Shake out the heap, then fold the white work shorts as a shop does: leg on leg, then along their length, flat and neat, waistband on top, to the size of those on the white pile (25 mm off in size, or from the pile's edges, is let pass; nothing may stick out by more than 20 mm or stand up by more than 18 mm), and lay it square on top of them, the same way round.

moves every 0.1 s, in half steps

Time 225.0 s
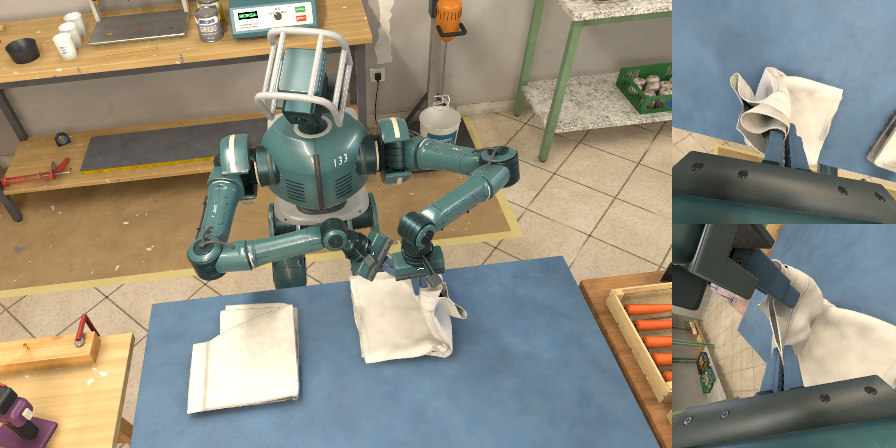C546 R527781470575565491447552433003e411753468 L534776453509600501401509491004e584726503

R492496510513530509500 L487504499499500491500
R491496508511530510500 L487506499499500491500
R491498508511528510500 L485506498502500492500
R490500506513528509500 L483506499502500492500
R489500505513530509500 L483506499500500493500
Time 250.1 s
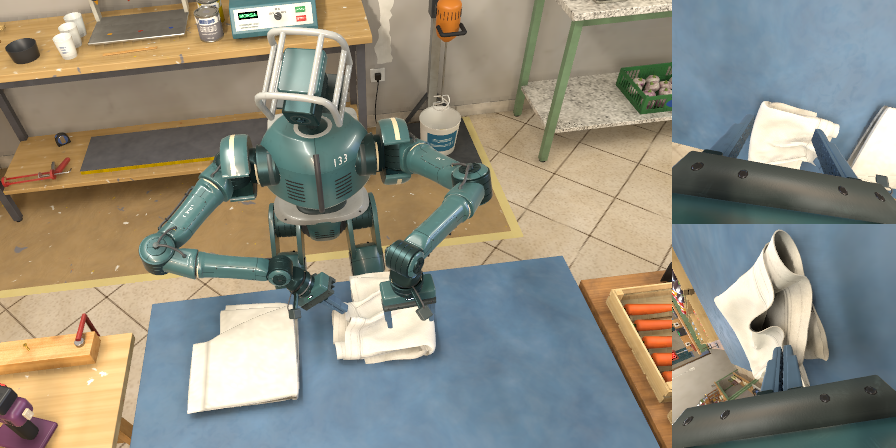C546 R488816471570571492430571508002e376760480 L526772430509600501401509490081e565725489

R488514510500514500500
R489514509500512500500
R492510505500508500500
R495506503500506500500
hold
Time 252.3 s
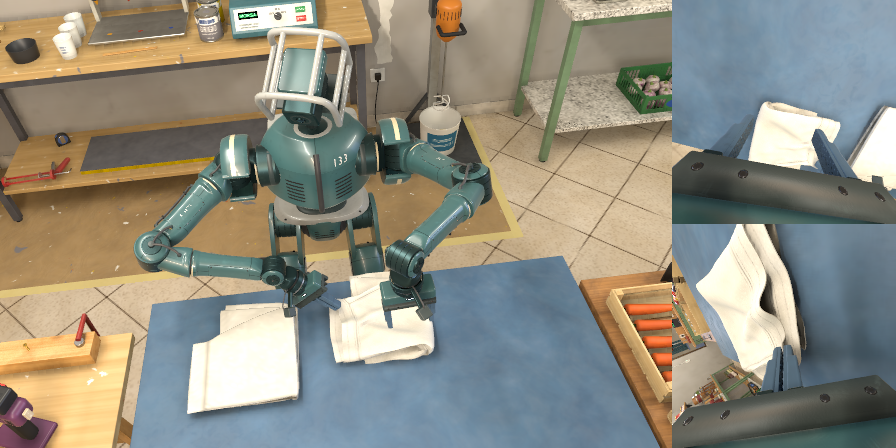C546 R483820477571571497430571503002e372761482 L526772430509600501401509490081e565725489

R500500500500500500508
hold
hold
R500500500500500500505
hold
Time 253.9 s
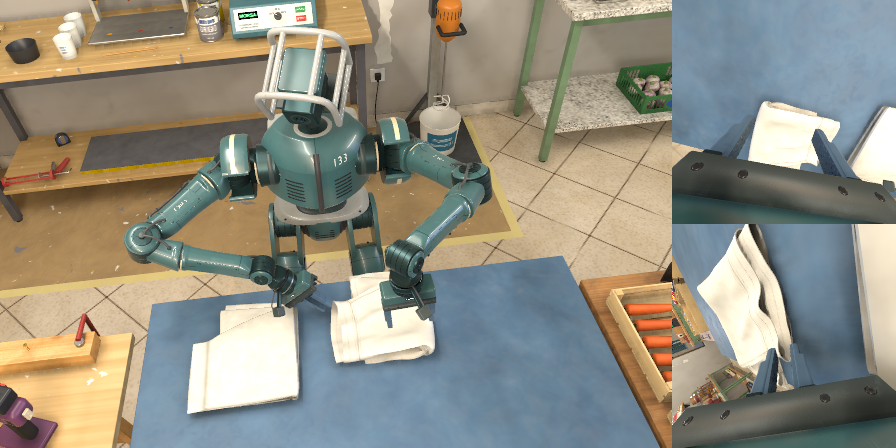C546 R476818477570571498429570502022e366757486 L526771430509600501401509490081e565725489

R494478502498494511500
R496466505496490517506
R497456507495488518500
R497450507495490518504
R497454509499492520500
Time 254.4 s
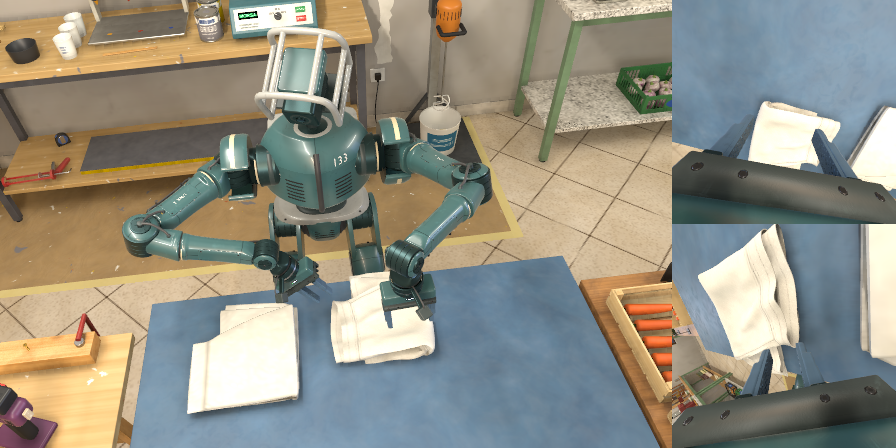C546 R475807478559581500419558493033e369747484 L526772430509600501401509490081e565725489

R498460508500496522505
R500464507498498523500
R500466507499498524504
R503468508501500523500
R505468508501500523505
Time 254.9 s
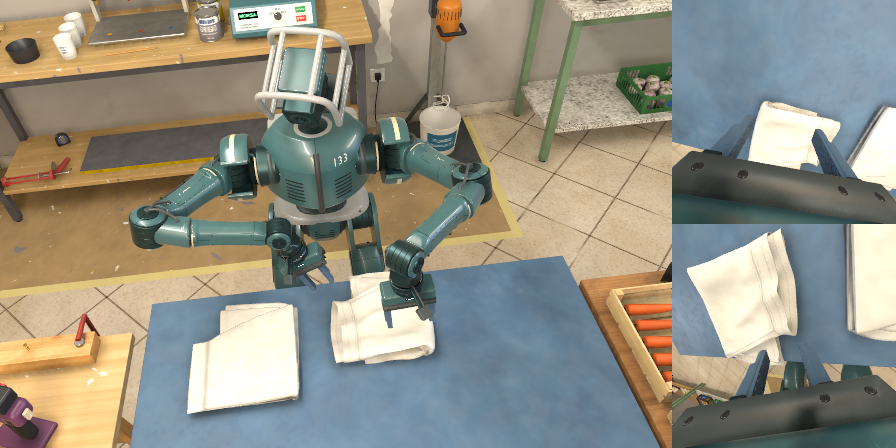C546 R475799480541591500409541491042e378736479 L526772430509600501401509490081e565725489

R506468510499500524500e551450486
R508468509499500524504e555450489
R509470511501498523500e556456490
R511472510501498523505
R513472509501500523500
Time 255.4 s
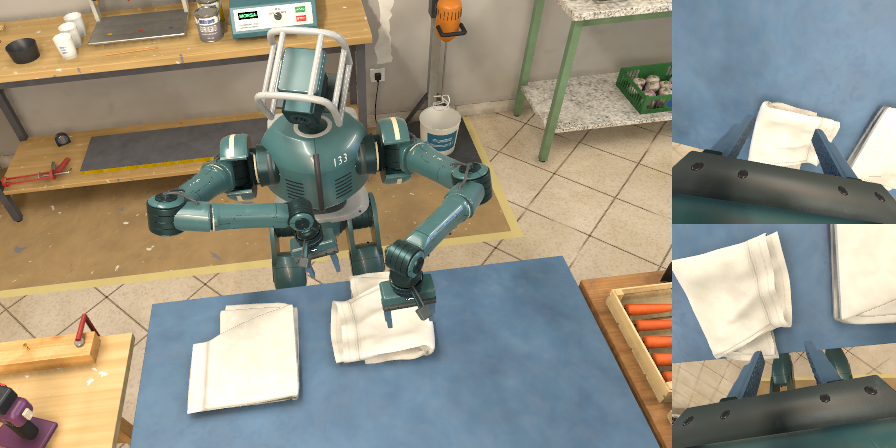C546 R477789483517599501402517490056e392723476 L526771430509600501401509490081e565725489

R514474510501500523503
R512478511500500522500
R511482510499500517500
R509486506499500513500
R505492504500500507500
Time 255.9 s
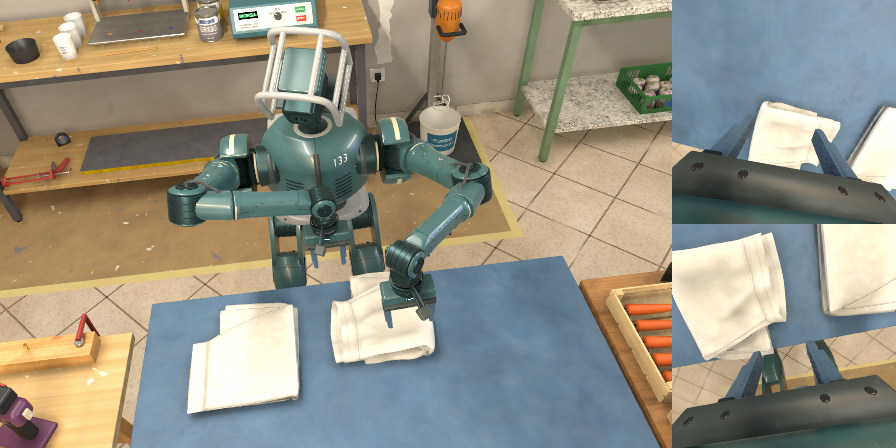C546 R480784485501600500400501490059e405716476 L526772430509600501401509490081e565725489

R503496501
hold
hold
hold
B500502500
B500505500
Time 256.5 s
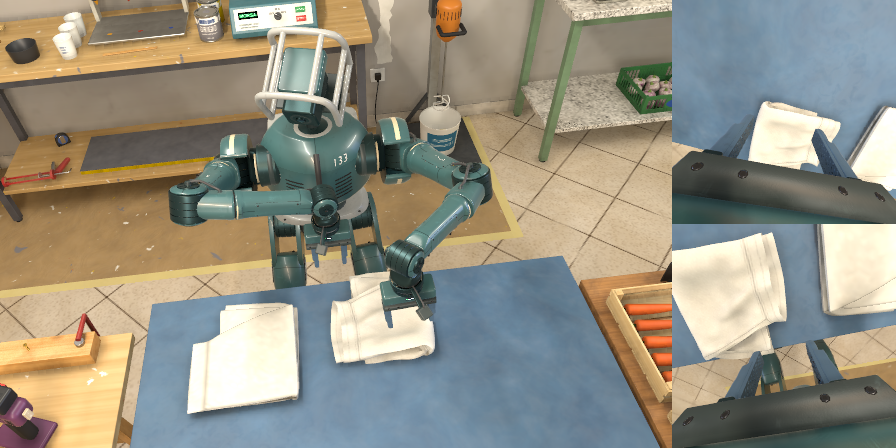C546 R481784485500600500400500490059e407716476 L526771430509600501401509490081e566725489

B499510500
B499514500
B499518501
B499522501
B499526500
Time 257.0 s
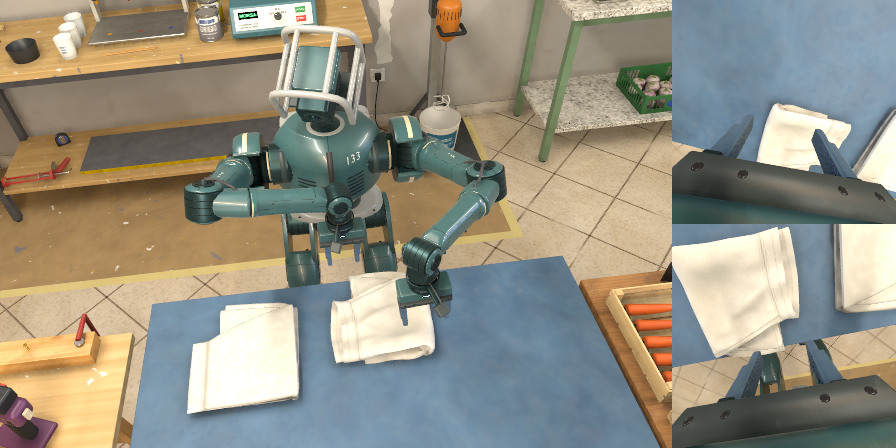C546 R490784487500600500401500490059e415716477 L536772431509600501401509490081e574725490

B498529500
B498531501
B498533501
B498535501
B498536501
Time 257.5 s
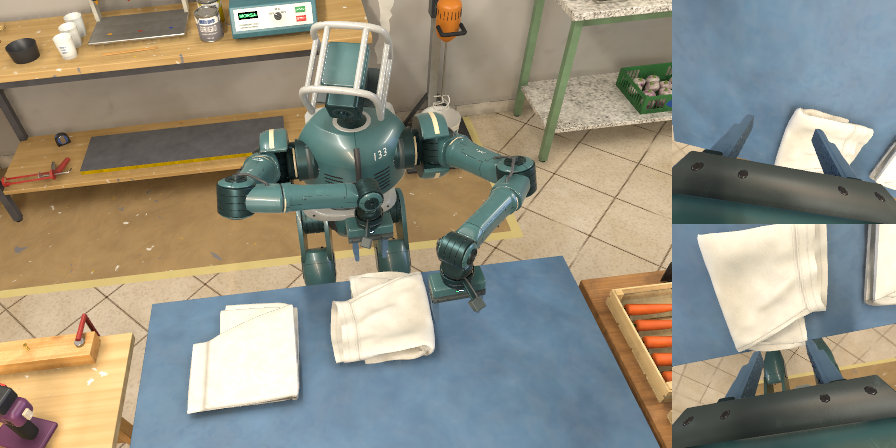C546 R509784489500600500401500490059e432716479 L555772434509600501401509490081e592725493

B498537501
B498537500
B498537500
B498536501
B498535501
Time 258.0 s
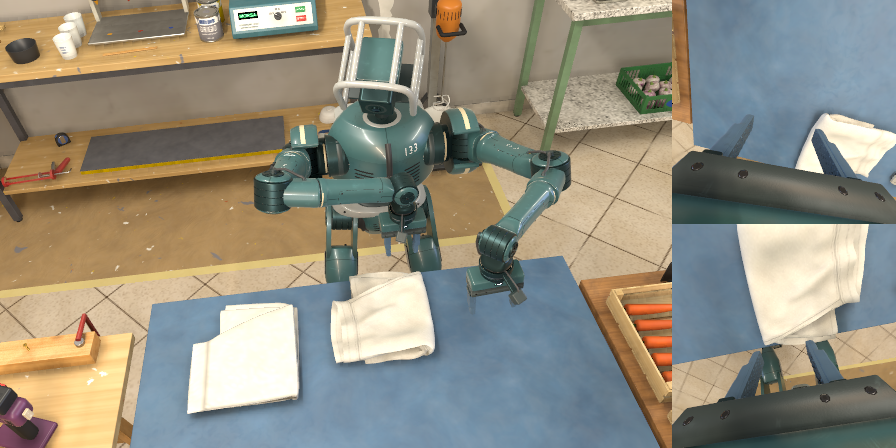C546 R529784492500600500401500489059e453716482 L575772437509600501401509489081e612725496

B498533501
B498531501
B498528500
B499525500
B499521500
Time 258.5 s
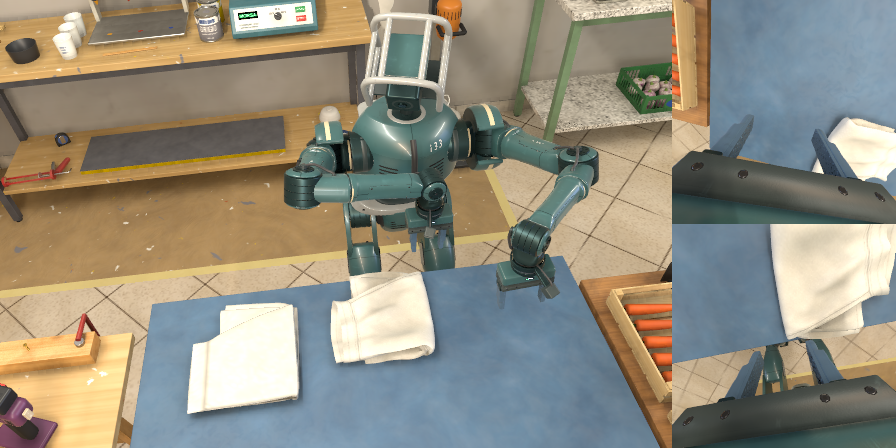C546 R545784494500600500401500489059e469716484 L591771439509600501401509489081e628725499

B499517501
B499513501
B500510500
hold
hold
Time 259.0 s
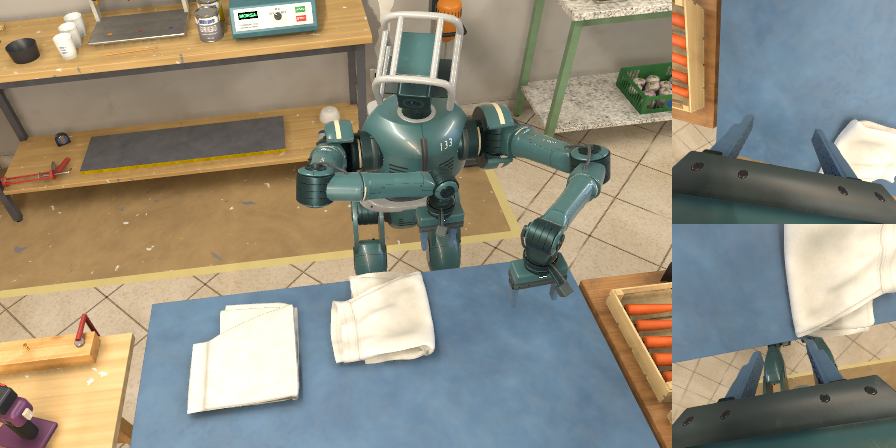C546 R550784495500600500401500489059e476716485 L596772440508600501401509489081e635725500

hold
hold
hold
R502502499499500503500 L496504500499500503500
R503506501499500506500 L488510503499500506497
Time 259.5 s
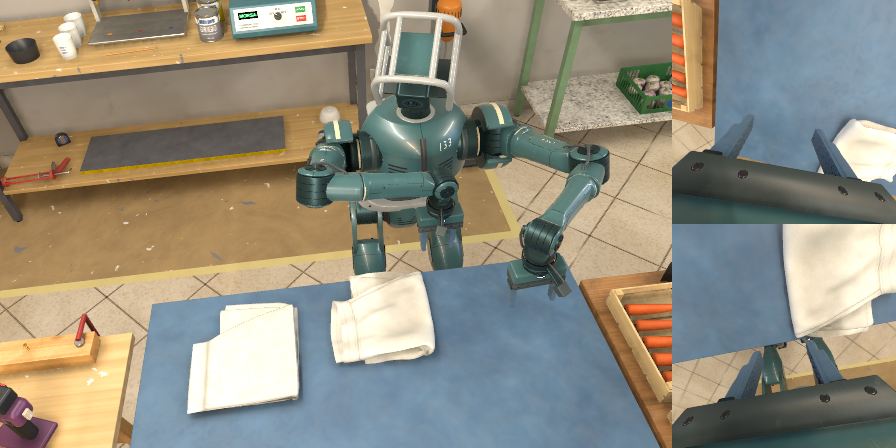C546 R550784495499600500401499489059e476716485 L595772440507600501401507489080e635725500

R506510501498500508500 L479518509499500510500
R509514499499500513503 L470526509500500514500
R511518498499500517500 L460534511499500520500
R509522499498500523500 L453540516497500525500
R509524499497500525500 L450542518497500528500
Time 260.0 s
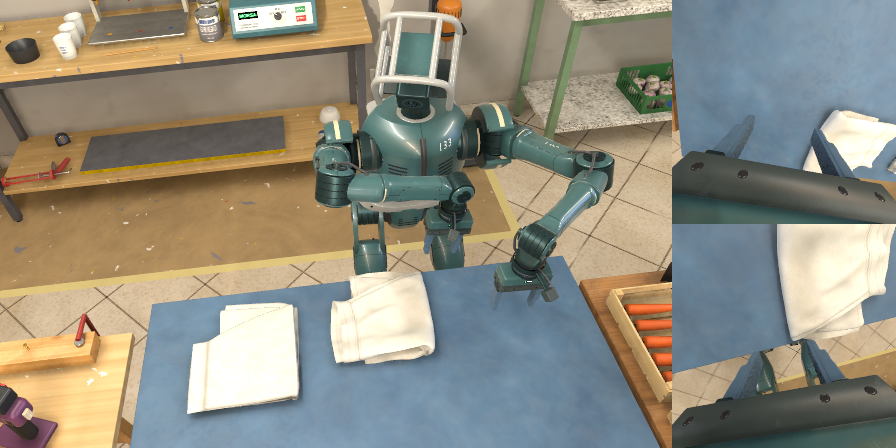C546 R552789495483598498402483489062e487716484 L585781443490599499401490489078e639731500

R509524499497500525500 L449542516497500528497
R506526498498502523500 L449542514498500527500
R503526498496502524500 L452540514498500527500
R502524499497500525500 L454536513497500528500
R502522499497500525500 L455536512497500528500
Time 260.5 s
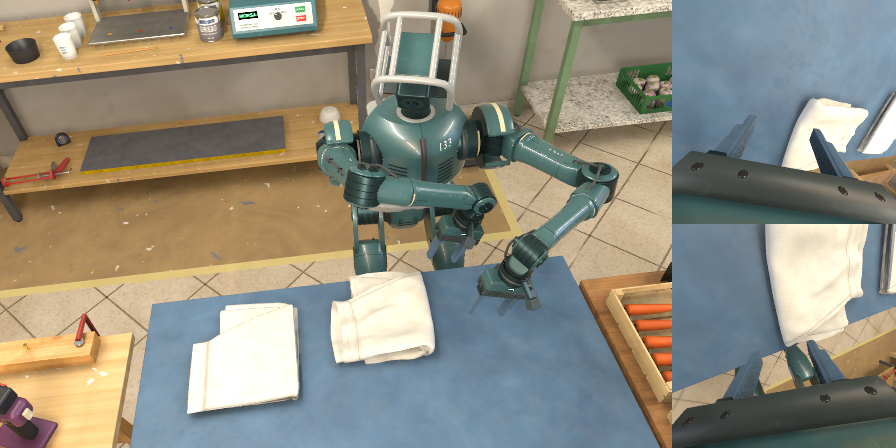C546 R553796494460592496409460490062e504719485 L572792447464593496407464490075e644741501

R501522497496500524500 L457536511497500528500
R499524498496500524500 L459534510497500528497
R500522500499500524500 L460532509497500528500
R499522498499500524503 L462530508497500528496
R496522498497500525500 L466528505497500528500
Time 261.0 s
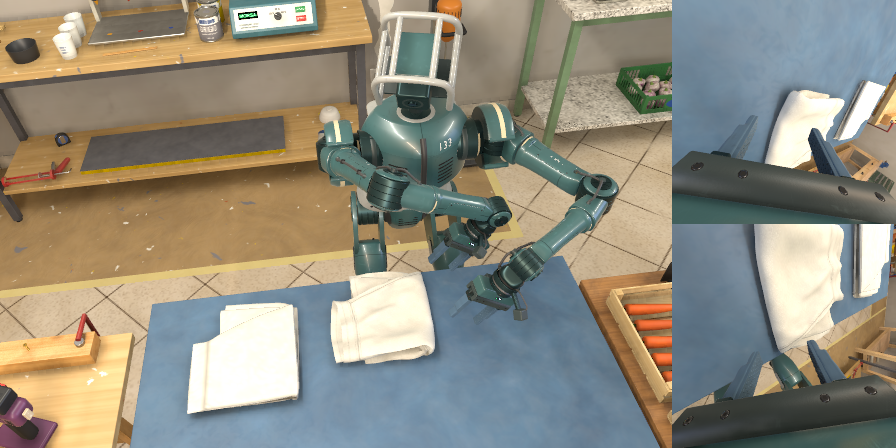C546 R553802494440580494421439492065e517725488 L561801449441581494420441492071e647753503

R496522498496500524500 L467526504498500527500
R497520499497500521500 L471524502499500524500
R497522499497500518500e525534505 L472526501499500520500
R496524498e513532499 L475526502498500511500
R493524497 L478526502
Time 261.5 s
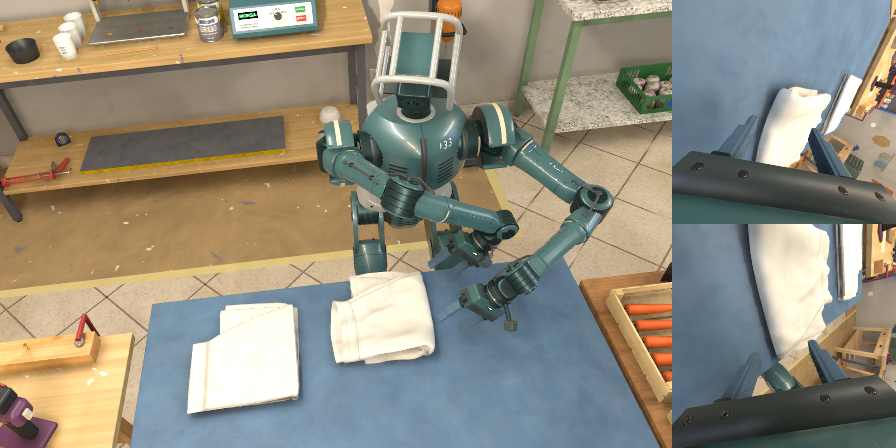C546 R552808493428569493431428493065e526733490 L553808450428569493431428493071e647763505

R490524499 L479526501
R490524499 L481526500
R487524499500500500500 L481524500
R485524498 L482522502
R483522499 L485520503
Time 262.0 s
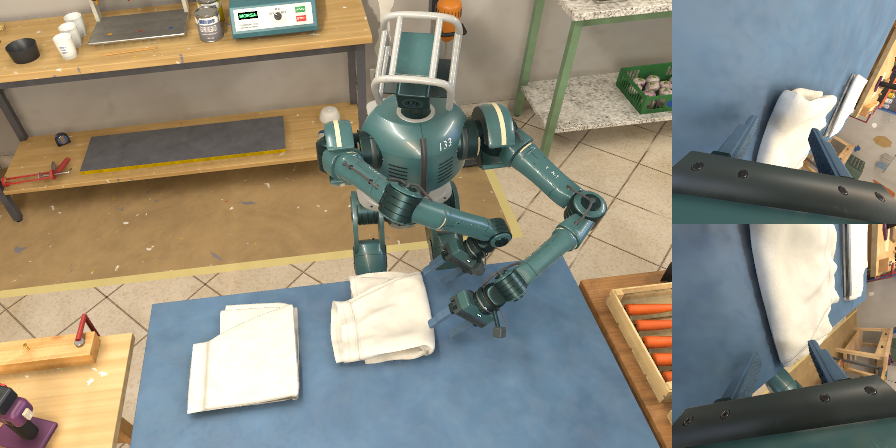C546 R548815493428569493431428493065e524736488 L548815450429570493431428493071e644766503

R483520499 L488518500
R485518498 L490514499
R487516499 L492512498
R493510500 L496508500
R496506500 L498504501
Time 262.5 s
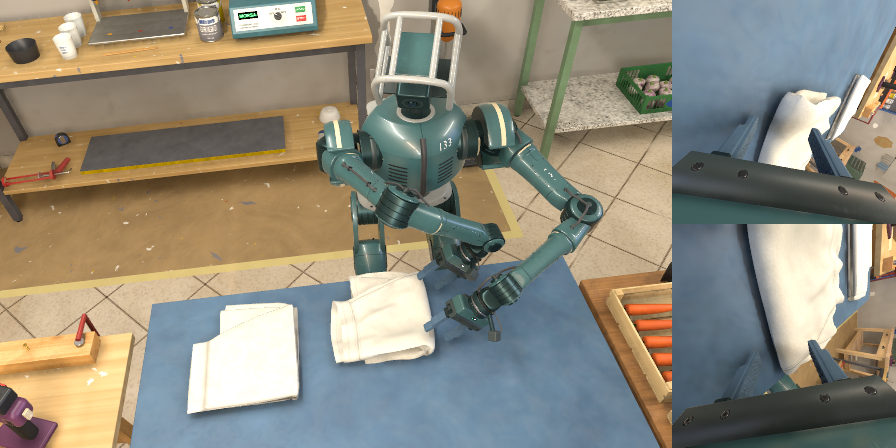C546 R545819493428569493431428493065e523738487 L546818450429570493431428493071e642768502

L498502501
hold
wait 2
R497500499 L499500498
R493500497 L494500499
R489502498 L489500498
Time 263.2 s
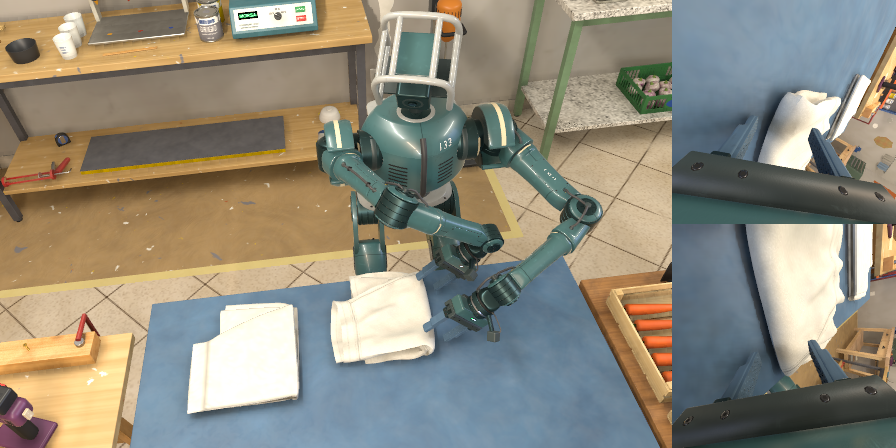C546 R545819493428569493431428493065e522738487 L545818450429570493431428493071e641768502

R485502498 L486502497
R482502497 L483502499
R482500497 L480500499
R482500497 L482500497
R482500497 L482500497e486494490
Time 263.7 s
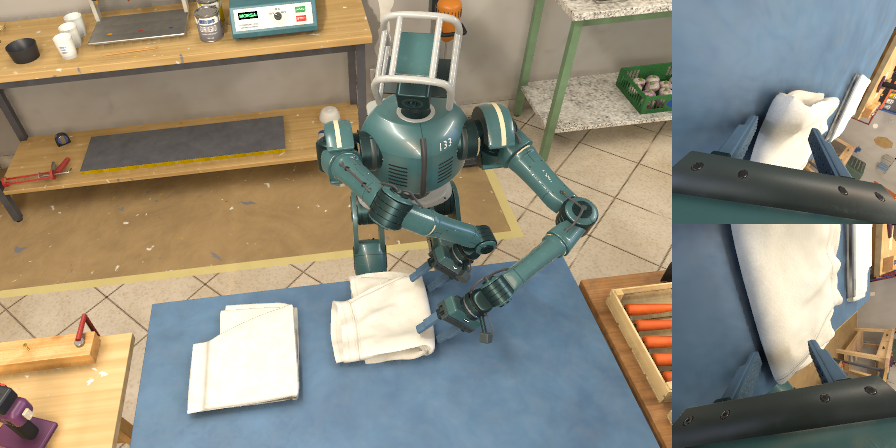C546 R540819492428569493431428493065e518737485 L540818449429570493431428493071e638768499

R480500499 L480500499e486494490
R479500497 L479500497e485498491
R479500497 L479500497e482500490
R480500499 L477500498e483500492
R478500500 L477500498e483500492
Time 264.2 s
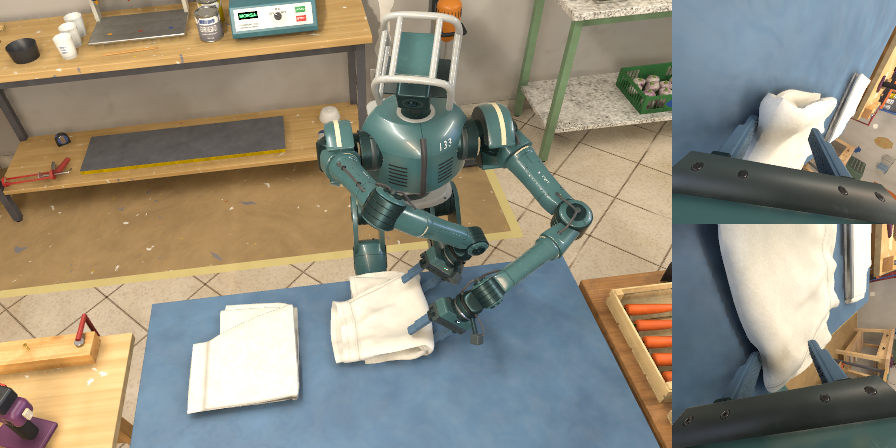C546 R534819491428569493431428493065e514735483 L535818449429570493431428493071e633768497

R477500498 L477500498e483500492
R482500497 L483500499e486500493
R490500499 L488500500e493500497
R496500500 L494500499e496500498
R497500499
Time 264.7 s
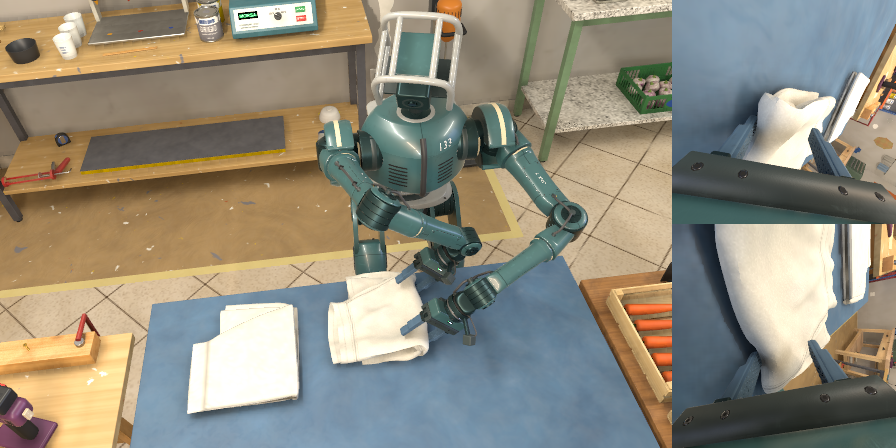C546 R530819491428569493431428493065e511735482 L531818448429570493431428493071e630768495

hold
hold
R500500500501500497500 L501500502
R500502500501500494497 L501500502500500496497
R500504500502500489500 L500504500502500489500
